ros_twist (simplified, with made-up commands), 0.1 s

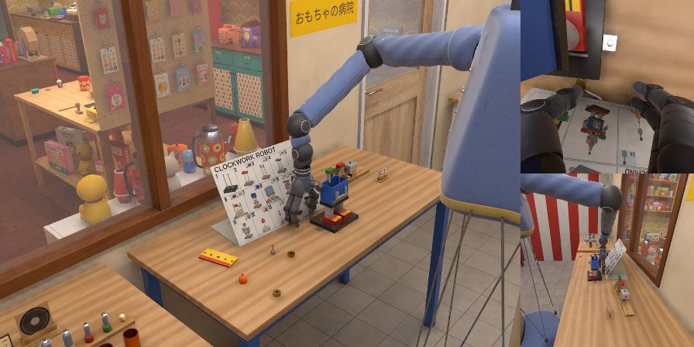R 685 -176 32, 1 0 -100, 27 96 0, 84, tips 0 -54 177, 15 53 178, -15 53 178. Base. Camera 20 1373 1000, 43 -80 -42, -89 -46 -5

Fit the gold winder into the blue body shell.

twist: {linear: {x: 0.007, y: 0.006, z: -0.019}, angular: {x: 0.00, y: 0.00, z: 0.00}}
gripper: {position: 0.085}
thumb: {thumb_x: 0.000, thumb_y: 0.000, thumb_z: 0.000}
index: {index_x: 0.000, index_y: 0.000, index_z: 0.000}
middle: {middle_x: 0.000, middle_y: 0.000, middle_z: 0.000}
cmd_vel: {linear: {x: 0.000, y: 0.000}, angular: {z: 0.00}}
